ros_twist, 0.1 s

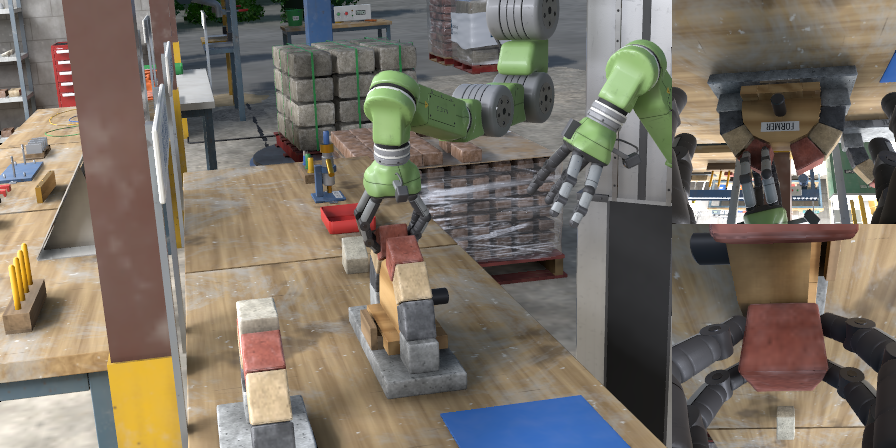R 521 -255 192, -15 -14 -98, 68 -73 0, 44, tips 18 -30 146, 18 30 146, -18 30 146, -18 -30 146. L 401 -12 249, 31 -43 -85, 81 59 0, 126, tips 19 74 147, 18 -74 147, -18 -75 147, -18 74 147. Base. Camera 1828 535 652, -79 -55 -27, -55 83 -6

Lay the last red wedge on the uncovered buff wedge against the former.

right_twist: {linear: {x: -0.007, y: -0.007, z: 0.010}, angular: {x: -0.06, y: 0.07, z: 0.00}}
right_gripper: {position: 0.028}
right_thumb: {thumb_x: 0.000, thumb_y: 0.000, thumb_z: 0.000}
right_index: {index_x: 0.000, index_y: 0.000, index_z: 0.000}
right_middle: {middle_x: 0.000, middle_y: 0.000, middle_z: 0.000}
right_ring: {ring_x: 0.000, ring_y: 0.000, ring_z: 0.000}
left_twist: {linear: {x: 0.000, y: 0.000, z: 0.000}, angular: {x: 0.00, y: 0.00, z: 0.00}}
left_gripper: {position: 0.126}
left_thumb: {thumb_x: 0.000, thumb_y: 0.000, thumb_z: 0.000}
left_index: {index_x: 0.000, index_y: 0.000, index_z: 0.000}
left_middle: {middle_x: 0.000, middle_y: 0.000, middle_z: 0.000}
left_ring: {ring_x: 0.000, ring_y: 0.000, ring_z: 0.000}
cmd_vel: {linear: {x: 0.000, y: 0.000}, angular: {z: 0.00}}
